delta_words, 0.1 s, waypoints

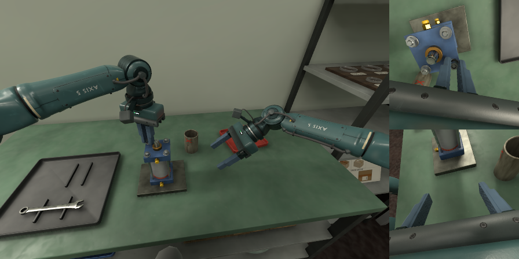R 78 406 392, -76 64 -11, -13 1 99, 85. L -144 337 391, -2 100 -2, -94 -1 33, 13. Base. Camera 501, 0 61 79, 100 0 0

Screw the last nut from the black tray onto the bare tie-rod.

R right 1 down 1 away 1 tipleft 1 L right 2 away 4 cw 7 tipright 1 close 3 B500500500
